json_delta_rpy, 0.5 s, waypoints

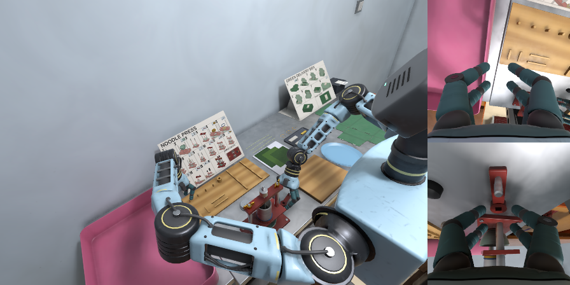R 354 -24 29, -14 53 -84, -97 -22 2, 40, tips 18 -28 131, 19 28 131, -19 28 131, -19 -28 131. L 565 329 175, 0 0 -100, 18 -98 0, 28, tips 18 22 131, 19 -22 131, -19 -23 131, -19 23 131. Base. Camera 11 429 832, 70 -37 -61, -57 -80 -17

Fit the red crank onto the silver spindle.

{"right": {"position": {"x": 0.1, "y": -0.1, "z": -4.8}, "rotation": {"roll": -0.1, "pitch": -0.1, "yaw": -0.1}, "grip": 0.28, "thumb": {"thumb_x": 0.9, "thumb_y": 5.2, "thumb_z": -0.1}, "index": {"index_x": 0.0, "index_y": -4.0, "index_z": 0.0}, "middle": {"middle_x": 0.0, "middle_y": -5.0, "middle_z": 0.0}, "ring": {"ring_x": 0.0, "ring_y": 4.0, "ring_z": 0.0}}, "left": {"position": {"x": -0.2, "y": 0.3, "z": 0.1}, "rotation": {"roll": 0.1, "pitch": 0.5, "yaw": -0.1}, "grip": 0.26, "thumb": {"thumb_x": 0.0, "thumb_y": -0.5, "thumb_z": 0.0}, "index": {"index_x": 0.0, "index_y": 0.1, "index_z": -0.2}, "middle": {"middle_x": 0.0, "middle_y": 0.2, "middle_z": 0.0}, "ring": {"ring_x": 0.0, "ring_y": 0.5, "ring_z": -0.1}}, "base": {"forward": -0.1, "left": -0.3, "turn_left": 0.1}}
